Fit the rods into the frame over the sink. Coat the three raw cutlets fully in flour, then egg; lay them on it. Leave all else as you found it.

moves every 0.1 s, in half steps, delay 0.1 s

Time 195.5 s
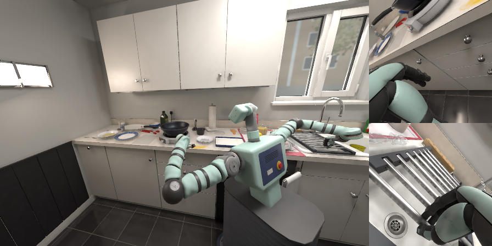C516 R773625471502599516523484596007t513530604i519550605m504550605e715580487 L483621443500600500550500414080t513510603i518411604m503411605e482601353

Rt500499500i500501500m500501500
Rt500499500i500502500m500502500
Rt500499500i500502500m500502500
Rt500498500i500503500m500503500
Rt500494500i500506500m500506500
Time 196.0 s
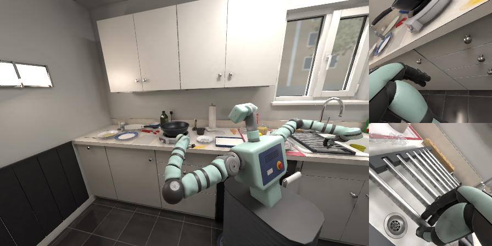C516 R773625471502599516523484596011t513528604i518551605m504552605e715580487 L483621443500600500550500414080t513510603i518411604m503411605e482601353

Rt500492500i500506500
Rt500494500m500504500
Ri499503500
hold
hold
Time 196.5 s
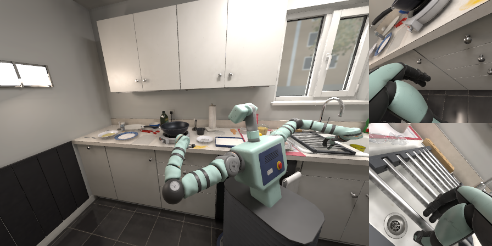C516 R773625471502599516523484596025t513520604i518559605m504558605e715580487 L483621443500600500550500414080t513510603i518411604m503411605e482601353

R500494496
R500482494
R500466494
R497444490
R499430487e499488491
R499440487e502488490
